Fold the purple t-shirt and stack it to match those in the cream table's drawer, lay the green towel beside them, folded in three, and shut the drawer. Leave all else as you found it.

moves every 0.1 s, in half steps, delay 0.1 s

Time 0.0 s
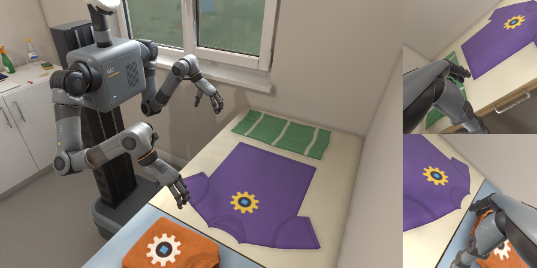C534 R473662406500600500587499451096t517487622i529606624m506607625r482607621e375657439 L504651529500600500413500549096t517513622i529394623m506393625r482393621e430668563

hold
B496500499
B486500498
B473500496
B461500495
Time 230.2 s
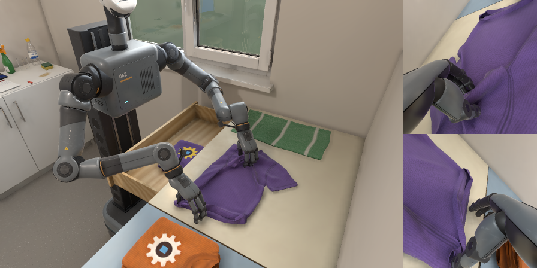C534 R488686411496600491577498436096t518492622i529606623m506607624r482607621e381655428 L544687474500600500461500592030t516478624i525432625m506432625r486437621e507643581

R503466499m500494500 L506472499t500503500i501494500m500493500r499490500
R508454503t499501501r500498500 L509456494t500505500i501492500m500492500r499490500
R517454504500498500500t500497500 L516452489r499490500
R532470506501494498500 L527466479499502502500
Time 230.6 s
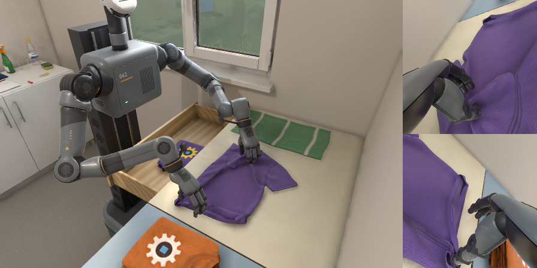C534 R489678412496600491577497437086t517497625i528600624m506600624r483600621e383654427 L546680473500600500461500592038t516481624i526426625m506426625r485428621e508641581

R547484511504492498500t500498499 L538482470500504500500r500497500
R556494512504490498500 L546492465500504500500
R561500513504490498500 L548496462500506500500
R562502514504490498500t500499500 L549498460498506499500
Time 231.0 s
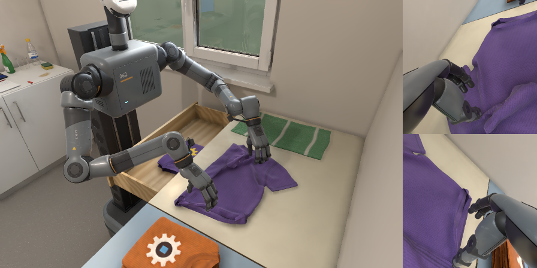C534 R499675414497600493581498442089t517495624i528600624m506600624r483600621e392653425 L554677467499600500463500593042t516482624i526424625m506424625r485424621e513639573

R562500514503490495500 L548498462498504499500
R561500513503490495500 L548498462498504499500
R561500513504490498500 L548496462498504499500
R562500514504490498500 L551498461500504500500
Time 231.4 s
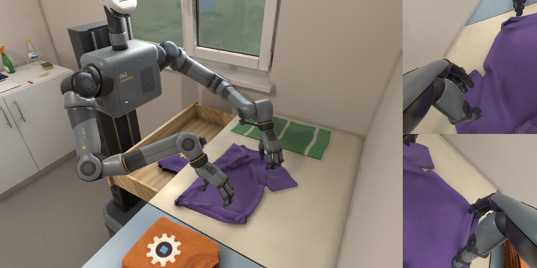C534 R513676417500600496586498448090t517494624i528600624m506600624r483600621e403652426 L565677458500600500467500594042t516482624i526424625m506424625r485424621e517636562

R561502513503490495500 L550500463500504500500
R556508512503490495500 L547502463498504499500
R548516509502492497500 L540508466498504499500
R536526506 L532518473
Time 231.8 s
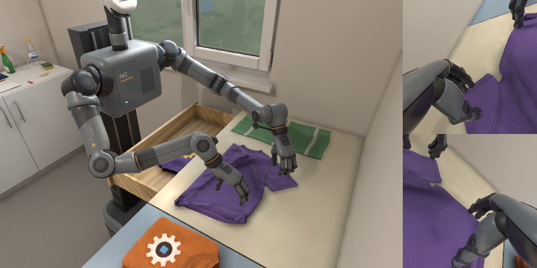C534 R526677420502600498589498455089t517494624i528600624m506600624r483600621e413649427 L576677450499600499470500595042t516482624i526424625m506424625r485424621e520631549

R524530503 L525524480
R515526502 L515522488
R509518501e504498498 L509516494
hold
